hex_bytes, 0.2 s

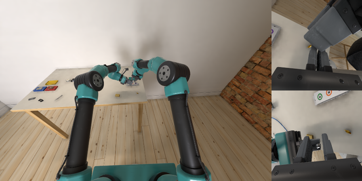R -21 523 735, -49 84 22, 86 51 -3, 26. L -47 553 714, 86 51 -2, 17 -33 -93, 5. Camera 687, 0 68 74, 100 0 0

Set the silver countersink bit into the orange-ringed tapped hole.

7F680A807800800800C09800800800800800800FFF
